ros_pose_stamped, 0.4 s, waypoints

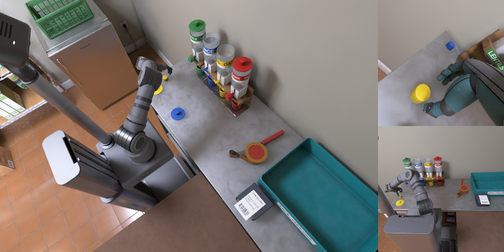R 427 390 55, 0 0 -100, 100 -1 0, 48, tips 13 9 104, 18 69 105, 4 70 105. Base. Camera 133 -492 1082, 17 42 -89, 81 -58 -12
pose: {position: {x: 0.4273, y: 0.3899, z: 0.0545}, orientation: {x: 0.711, y: 0.703, z: 0.001, w: 0.001}}
gripper: {position: 0.0482}
thumb: {thumb_x: 0.0128, thumb_y: 0.0090, thumb_z: 0.1043}
index: {index_x: 0.0181, index_y: 0.0694, index_z: 0.1054}
middle: {middle_x: 0.0036, middle_y: 0.0701, middle_z: 0.1049}
base: {forward: 0.0000, left: 0.0000, turn_left: 0.000}

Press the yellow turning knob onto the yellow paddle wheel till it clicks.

pose: {position: {x: 0.4255, y: 0.4009, z: 0.0183}, orientation: {x: 0.708, y: 0.706, z: 0.001, w: -0.004}}
gripper: {position: 0.0385}
thumb: {thumb_x: 0.0128, thumb_y: 0.0142, thumb_z: 0.1043}
index: {index_x: 0.0181, index_y: 0.0644, index_z: 0.1054}
middle: {middle_x: 0.0036, middle_y: 0.0651, middle_z: 0.1049}
base: {forward: -0.0002, left: 0.0000, turn_left: 0.000}
